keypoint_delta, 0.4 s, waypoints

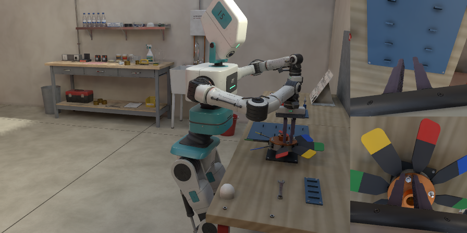R 540 550 1589, 0 100 0, -98 0 22, 19. L 697 464 2016, 1 100 0, 3 0 100, 22. Base. Camera 651, 0 26 97, 100 1 0

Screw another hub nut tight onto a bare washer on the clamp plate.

R500500500498500524502500476 L501501500499500500497500500 B500500500
